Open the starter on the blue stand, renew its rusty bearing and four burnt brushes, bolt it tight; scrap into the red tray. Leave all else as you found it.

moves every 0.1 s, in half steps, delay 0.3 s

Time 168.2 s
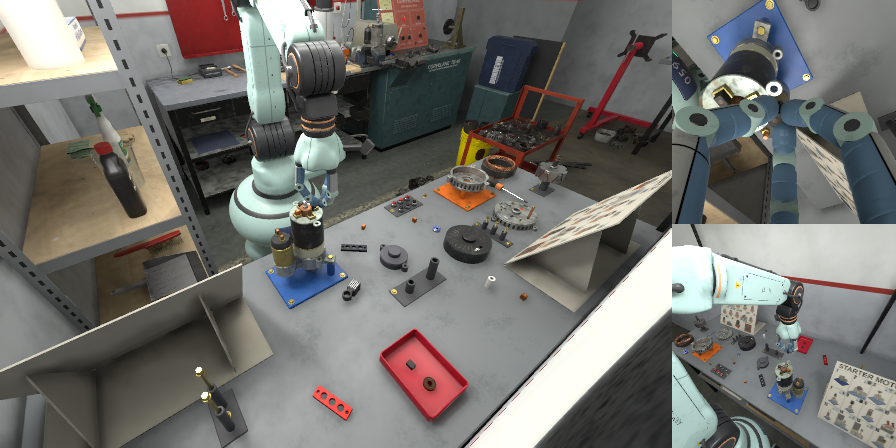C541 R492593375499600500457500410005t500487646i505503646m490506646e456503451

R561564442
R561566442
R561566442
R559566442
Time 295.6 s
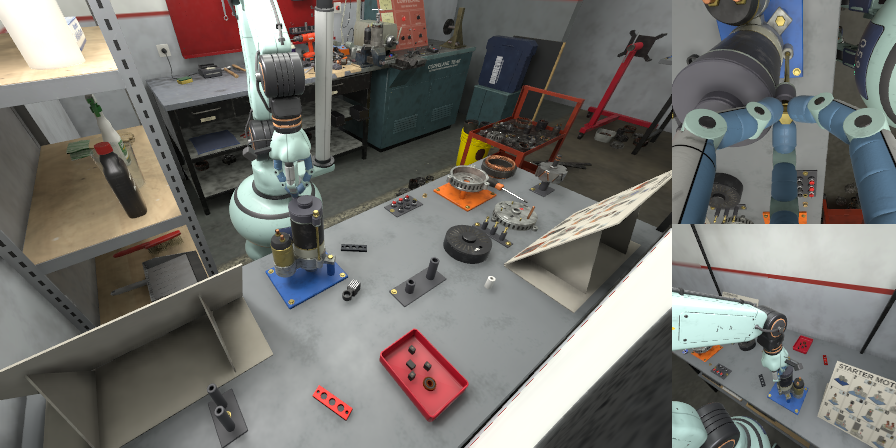C541 R473601399500600497500503600005t500491646i510506646m491506646e447504476

Rt500499500i499500500m501500500
Rt500498500i502501500m498501500
Rt500496500i503502500m496502500
Rt500494500i505503500m496502500
Rt500494500m496502500
Ri502501500
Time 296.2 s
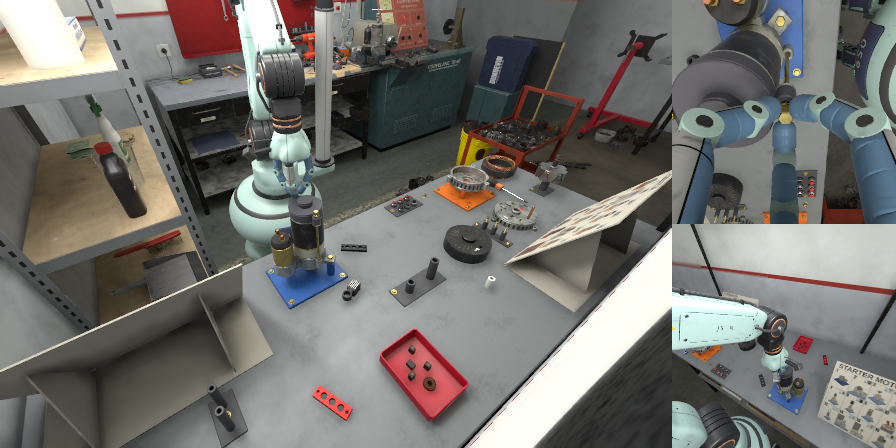C541 R473601399500600497500503600009t500488647i512507646m489507647e447504476

Rt500499500
R500500500502500500500i499500500
R500500500504500501500
R500500500504500501500
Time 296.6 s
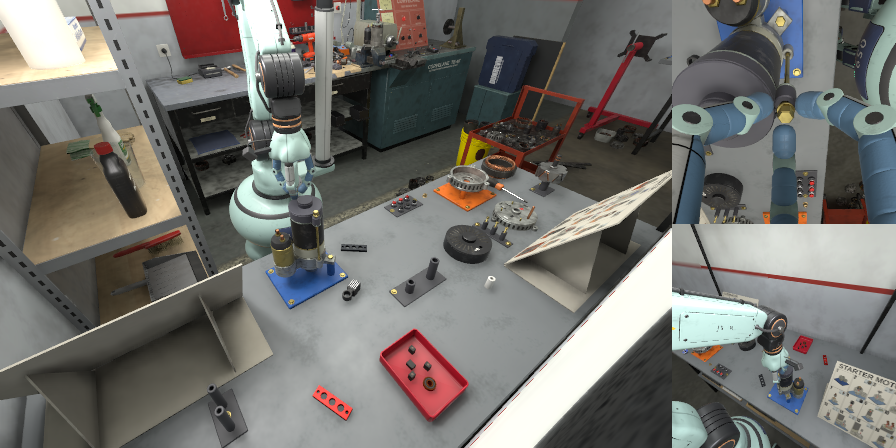C541 R473601399500600497500503600019t500482647i516509646m485509647e447504476

hold
R502502500502502500500
hold
hold
